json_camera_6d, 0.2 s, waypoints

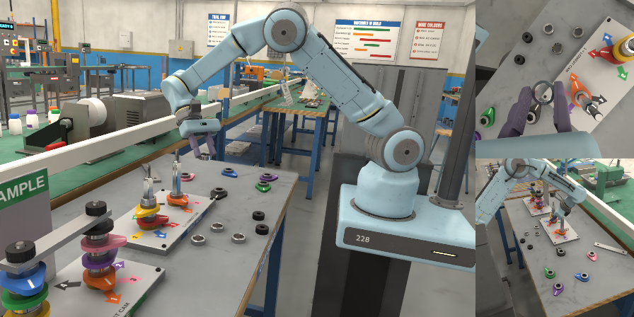R -98 -15 915, 31 90 -30, -84 11 -54, 33. Camera 404, 6 -96 -27
{"arm": {"position": [-0.098, -0.015, 0.915], "rotation": [0.455, -0.416, -0.787, -0.835, 0.107, -0.540], "gripper": 0.033}}

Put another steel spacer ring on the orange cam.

{"arm": {"position": [-0.137, -0.041, 0.905], "rotation": [0.456, -0.418, -0.786, -0.835, 0.104, -0.540], "gripper": 0.022}}
